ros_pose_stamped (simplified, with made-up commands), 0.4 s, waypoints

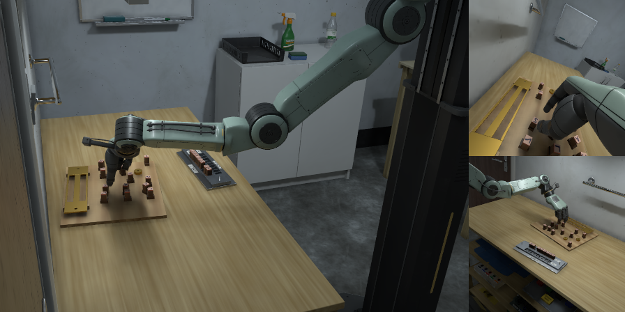R 765 -230 69, 22 -17 -96, -17 -98 13, 10, tips 20 36 149, 21 77 150, 8 52 89, -13 49 80. Base. Camera 796 1110 774, -26 -86 -43, -96 26 4
pose: {position: {x: 0.7649, y: -0.2296, z: 0.0695}, orientation: {x: 0.987, y: -0.076, z: 0.116, w: 0.077}}
gripper: {position: 0.0100}
thumb: {thumb_x: 0.0198, thumb_y: 0.0356, thumb_z: 0.1489}
index: {index_x: 0.0205, index_y: 0.0773, index_z: 0.1501}
middle: {middle_x: 0.0082, middle_y: 0.0521, middle_z: 0.0892}
ring: {ring_x: -0.0132, ring_y: 0.0486, ring_z: 0.0797}
base: {forward: 0.0000, left: 0.0000, turn_left: 0.000}

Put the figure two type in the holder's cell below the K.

pose: {position: {x: 0.7795, y: -0.2275, z: 0.0606}, orientation: {x: 0.982, y: -0.121, z: 0.118, w: 0.085}}
thumb: {thumb_x: 0.0200, thumb_y: 0.0357, thumb_z: 0.1489}
index: {index_x: 0.0203, index_y: 0.0771, index_z: 0.1500}
middle: {middle_x: 0.0082, middle_y: 0.0524, middle_z: 0.0888}
ring: {ring_x: -0.0132, ring_y: 0.0485, ring_z: 0.0798}
